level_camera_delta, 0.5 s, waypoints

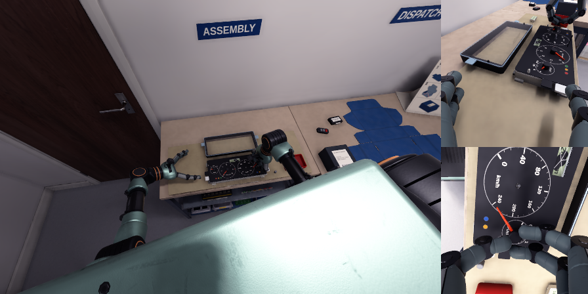R 189 764 351, -5 100 7, -38 -8 92, 2, tips 0 -12 130, 12 13 132, -12 1 129. L -141 750 334, 79 42 44, 49 0 -87, 126, tips 0 75 145, 12 -74 147, -12 -74 147. Base. Head -20 60. Camera 828, 0 87 50, 100 0 0

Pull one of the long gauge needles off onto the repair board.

R612520522498526498498t500503498i500494497m500501500 L502500500500500500500t500500500 B500500500 E500500
